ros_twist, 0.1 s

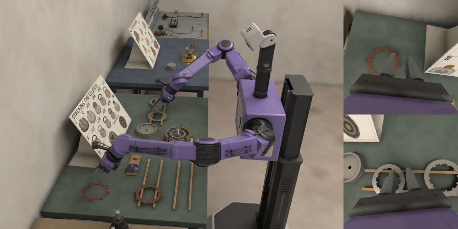R 560 -268 43, 60 11 -79, 18 -98 0, 30. L 737 329 59, 62 -5 -79, -8 -100 0, 30. Base. Camera 332 1481 1065, 7 -85 -52, -100 -8 1

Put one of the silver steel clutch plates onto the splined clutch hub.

right_twist: {linear: {x: 0.003, y: 0.000, z: -0.028}, angular: {x: 0.00, y: 0.00, z: 0.00}}
right_gripper: {position: 0.030}
left_twist: {linear: {x: 0.000, y: 0.000, z: 0.000}, angular: {x: 0.00, y: 0.00, z: 0.00}}
left_gripper: {position: 0.030}
cmd_vel: {linear: {x: 0.000, y: 0.000}, angular: {z: 0.00}}
